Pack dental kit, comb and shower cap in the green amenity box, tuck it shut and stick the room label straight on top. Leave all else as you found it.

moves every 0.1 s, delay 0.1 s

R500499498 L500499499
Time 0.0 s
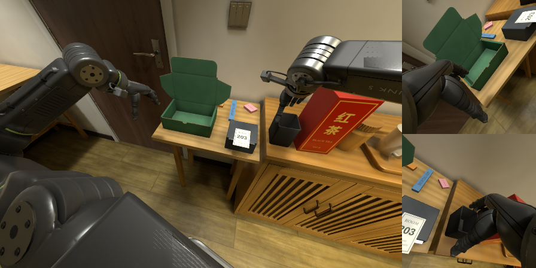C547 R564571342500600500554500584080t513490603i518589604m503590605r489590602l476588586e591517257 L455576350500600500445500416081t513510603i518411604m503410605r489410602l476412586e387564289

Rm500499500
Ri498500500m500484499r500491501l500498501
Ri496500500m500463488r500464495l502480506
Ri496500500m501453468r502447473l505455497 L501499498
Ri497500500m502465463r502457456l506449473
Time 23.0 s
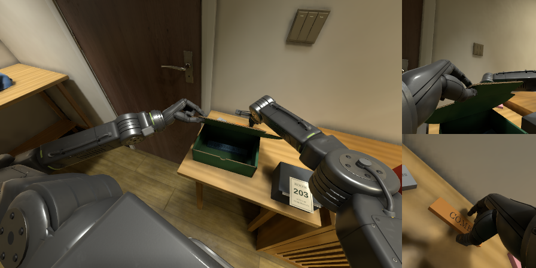C547 R560621373500600500540500592029t512510605i513568606m505536562r492534555l482533550e566565278 L502571334591541495470559425000t514467604i514455606m505462553r491464547l482465543e389575285

hold
Lt498492497
Rt500504500i500497500
Rt500506500i500495500
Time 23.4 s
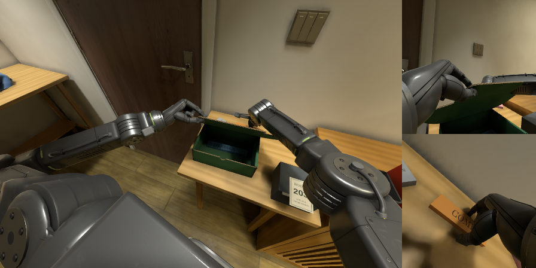C547 R560623374500600501540499591028t512511605i513568606m505536562r492534555l482533550e565566278 L502571334591541495470559425000t513467604i514455605m505462553r491464547l482465543e389576285

Ri500495500
Rt500505500i500494500
Rt500505500i500494500
Rt500505500i500494500
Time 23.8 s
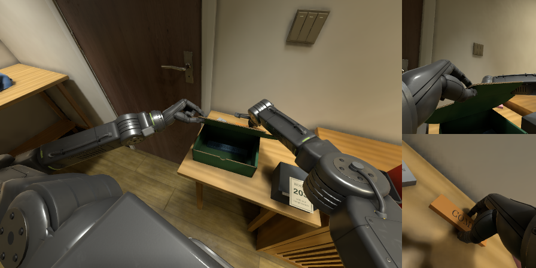C547 R560623374500600501540499591018t512517605i513561606m505536562r492534555l482533550e565566278 L502571334591541495470559425000t513467604i514455605m505462553r491464547l482465543e389576285

Rt500505500i500493500
Rt500504499i500495499
Rt501508498i501491498m500501498r500500498l500500498
Rt501510497i501490497m501500497
R500498498t501512497i501489497r500500498l501500498
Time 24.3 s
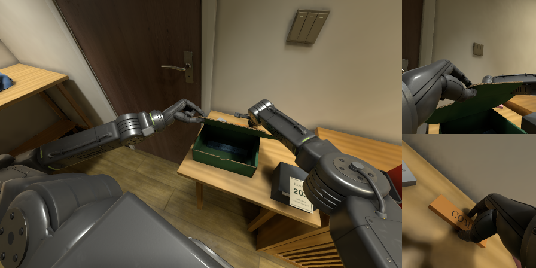C547 R560623374500600501540499591016t512519605i513559606m505537560r492534554l482533548e565566278 L502571334591541495470559425000t513467604i514455606m505462553r491464547l482465543e389576285

R501491498t501511498m500500497r500500498l501500498
R504483497r500500498
R516476491m500500497r500500498l500500498
R530473483501500499500
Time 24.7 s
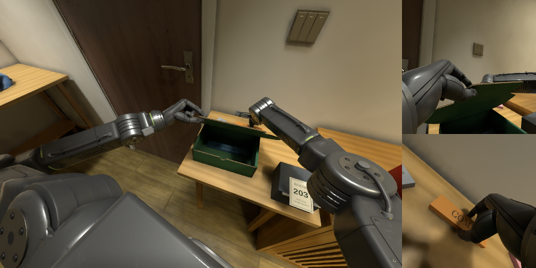C547 R561619373500600501540499591016t513519605i512558605m505536557r492534551l482533546e569564278 L502571334591540495470559425000t513467604i514455606m505462553r491464547l482465543e389576285

R542473474502500499500m500500497r500500498l500500498
R546474467503500499500e564485469
R543477458e563485464
R537479450t500511498m500501499r500501498l500501499e560485459
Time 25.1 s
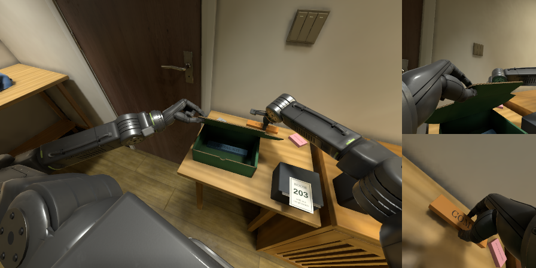C547 R575611364502600504540496591016t513519605i512558605m505536554r492534549l482533545e589559269 L502571334591540495470559425000t513467604i514455606m505462553r491464547l482465543e389575285

R530483443500500500500e555486455
R525485438e551487451 L501500500
R522486435 L502497504499500501500
R520487435m500501499r500501499l500501499 L504493508498500501500
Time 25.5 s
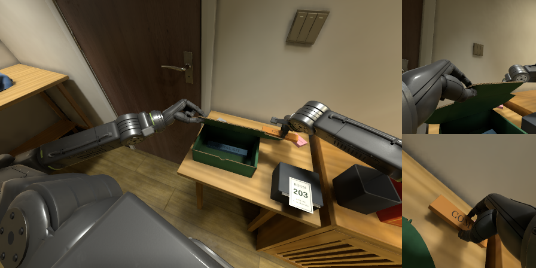C547 R583605345502600505540494591016t512519605i512558605m505537553r492535548l482534544e607554253 L502571334591541495470559425000t513467604i514455605m505462553r491464547l482465543e389575286

R516487438499500500500 L506487516496500502500
R511488443 L508483522495500502500
R498490453500500500500 L510481527495500502500
R484492464e508493482 L511481529495500502500
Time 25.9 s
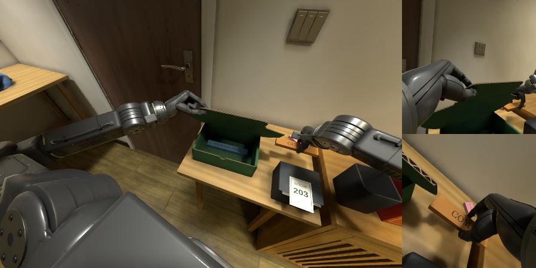C547 R587601326503600506541494591017t512519605i512558605m505538553r492535547l482535543e617552238 L504566340590542493468554422000t513467604i514455605m505462553r491464547l482465543e390569294

R465494480e497482505 L510484528495500502500
R451495492e486470525 L508487524496499501500
R440496500500500500500e476463539 L504492516497499501500
R435496504e466458546 L501495508
